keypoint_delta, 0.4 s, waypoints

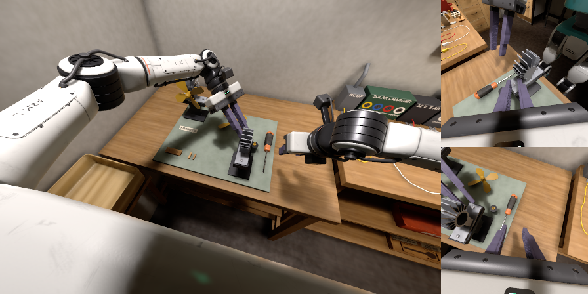R 226 412 291, 3 88 48, 100 0 -7, 43. L 85 411 366, 50 70 -51, -71 0 -70, 18. Base. Head 15 53. Camera 556, 0 80 60, 100 0 0

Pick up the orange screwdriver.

R475517590510516472507516453 L458493513500500500500500500 B500500500
